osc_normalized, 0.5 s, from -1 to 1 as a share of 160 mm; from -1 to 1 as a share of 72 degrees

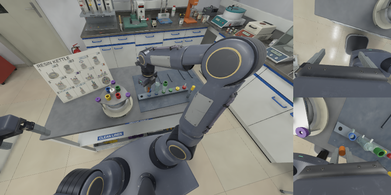R 415 -187 175, -1 0 -100, 41 -91 0, 20. L 271 340 286, 0 0 -100, 0 -100 0, 110. Base. Head -22 55. Camera 38 -27 658, 53 -22 -82, -37 -93 0

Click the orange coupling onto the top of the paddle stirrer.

[0.196, 0.629, 0.312, 0.003, -0.001, 0.151, 1.00, 0.000, 0.002, -0.001, 0.000, 0.000, 0.000, -1.00, 0.000, 0.000, 0.000, 0.000, 0.000]
